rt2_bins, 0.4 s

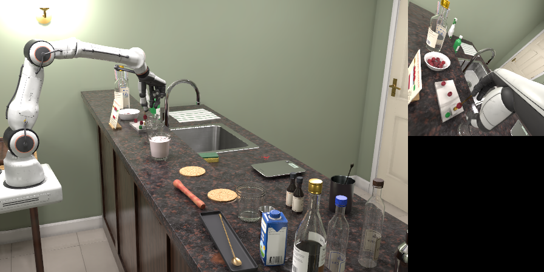R 676 154 129, 4 3 -100, 80 59 5, 44, tips 21 34 176, 34 100 178, 9 99 178, -14 58 93, -30 56 85. Base. Camera -122 -1878 647, 45 84 -29, 88 -47 1

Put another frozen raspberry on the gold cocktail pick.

0 107 164 135 126 132 139 172 128 128 128 128 128 128 128 128 128 128 128 128 128 128 128 128 128 128
